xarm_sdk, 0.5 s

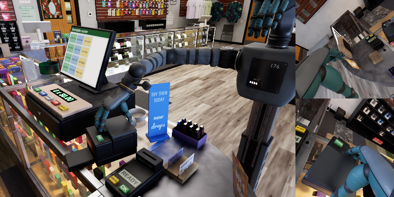R 587 -360 106, 3 3 -100, 96 -27 2, 96, tips 16 -16 121, 21 108 123, 4 110 123, -13 106 121, -28 103 103. L 324 -3 461, 0 0 -100, -100 0 0, 96, tips 15 12 123, 21 -106 124, 4 -106 125, -13 -107 122, -28 -104 102. Camera 979 170 517, -67 -62 -42, -68 73 2
right.set_servo_cartesian([587.3, -359.5, 106.3, 179.0, -1.9, 74.3])
right.set_gripper_position(850)
right.move_thumb(15.6, -15.9, 121.4)
right.move_index(21.2, 107.7, 123.1)
right.move_middle(4.0, 110.2, 123.2)
right.move_ring(-12.5, 105.9, 121.0)
right.move_little(-28.2, 102.6, 103.0)
left.set_servo_cartesian([324.0, -3.4, 461.2, 179.9, 0.0, -90.0])
left.set_gripper_position(850)
left.move_thumb(15.0, 12.0, 123.1)
left.move_index(21.1, -105.6, 124.2)
left.move_middle(4.0, -106.2, 125.3)
left.move_ring(-12.6, -106.9, 121.5)
left.move_little(-28.2, -104.4, 102.2)

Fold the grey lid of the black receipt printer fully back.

right.set_servo_cartesian([585.6, -359.9, 103.2, 178.7, -2.0, 73.9])
right.set_gripper_position(788)
right.move_thumb(16.6, 36.7, 122.5)
right.move_index(20.1, 79.7, 127.5)
right.move_middle(4.1, 97.4, 124.4)
right.move_ring(-11.6, 99.5, 122.6)
right.move_little(-28.5, 103.0, 102.5)
left.set_servo_cartesian([324.3, -3.3, 461.2, 179.9, 0.0, -90.0])
